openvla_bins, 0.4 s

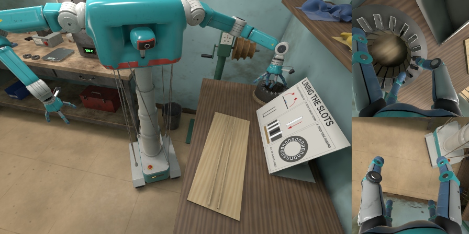R -641 -19 961, -8 51 86, 66 67 -34, 126, tips 0 -73 123, 72 0 123, 0 72 123, -72 0 123. L 578 -198 1058, -7 86 51, -2 51 -86, 33, tips 0 23 123, 96 0 108, 0 -23 123, -96 0 108. Base. Camera 1605, 3 -71 -71

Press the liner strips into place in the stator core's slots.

128 128 128 128 128 128 255 128 128 128 128 128 128 128 128 128 128 128 128 124 135 136 128 128 128 67 128 128 128 128 128 128 128 128 128 128 128 128 128 128 128
